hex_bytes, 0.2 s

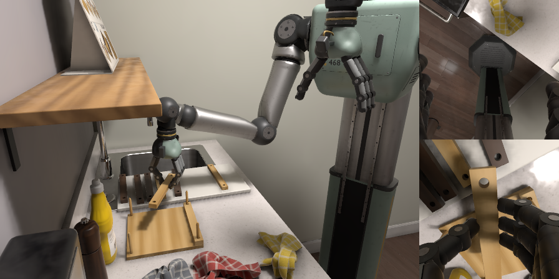R -141 449 876, -4 100 -2, 99 3 -16, 18, tips 0 -19 144, 23 16 146, 0 16 146, -23 16 146. L 266 138 656, 0 100 0, -70 0 71, 126, tips 0 76 145, 23 -74 147, 0 -74 147, -23 -74 147. Base. Camera 1465, 0 33 94, 100 1 0

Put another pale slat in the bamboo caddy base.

7287998117F181263EF8D800800800800800800800800800800800800800800800800800800000800800800800800800800800800800800800800800800
